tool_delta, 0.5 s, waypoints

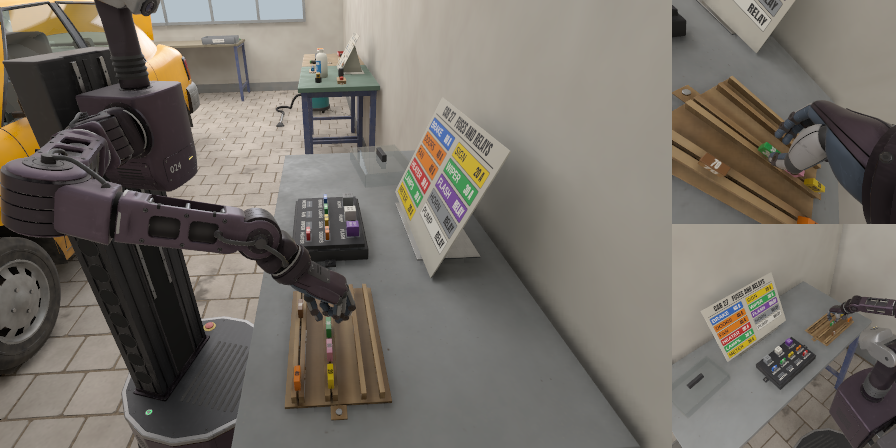R -23 467 482, 0 100 0, 100 0 4, 20, tips 13 23 104, 20 56 105, 5 55 105, -8 34 55, -18 33 50. Base. Camera 526, -1 51 86, 100 2 0

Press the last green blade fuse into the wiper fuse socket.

R498501521500500500489t500505500i500494500m500495500r500500500l500500499
